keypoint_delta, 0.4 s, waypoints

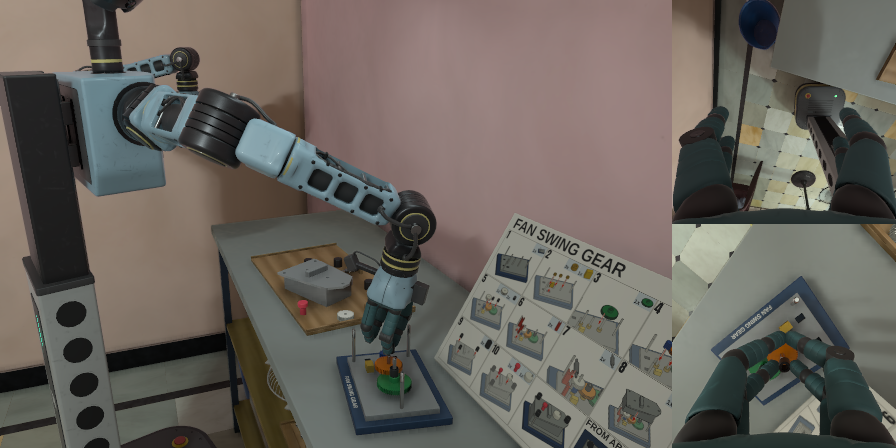R 68 464 803, -18 98 10, 48 0 88, 0, tips 19 -5 131, 19 9 130, -19 14 131, -19 -13 131. L -429 258 1628, 0 100 0, 57 0 -82, 112, tips 19 66 131, 19 -66 131, -19 -66 131, -19 66 131. Base. Camera 555, 0 31 95, 100 1 0

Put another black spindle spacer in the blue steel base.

R497503498t500501499i500497498m500494498r500506498 L500500500 B500500500
